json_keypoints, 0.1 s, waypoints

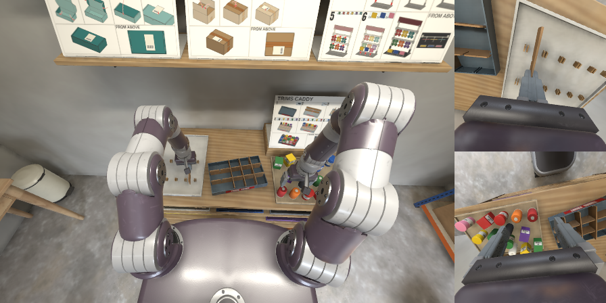R 345 -273 1048, 0 0 -100, 0 100 0, 94. L 471 223 932, 5 1 -100, -13 99 1, 2. Base. Camera 15 3 1755, 57 2 -82, 4 -100 0
{"right": {"points": [344.9, -272.5, 1167.6, 344.6, -329.7, 1047.6, 344.6, -215.7, 1047.5]}, "left": {"points": [464.6, 221.1, 1052.2, 469.7, 233.6, 932.4, 472.6, 212.1, 932.3]}, "base": [0.0, 0.0, 0.000]}

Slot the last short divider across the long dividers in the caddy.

{"right": {"points": [344.5, -272.3, 1167.7, 344.4, -329.4, 1047.8, 344.4, -215.4, 1047.7]}, "left": {"points": [465.6, 160.5, 1052.7, 470.2, 170.9, 932.9, 472.5, 151.0, 932.9]}, "base": [0.4, 0.3, 0.000]}
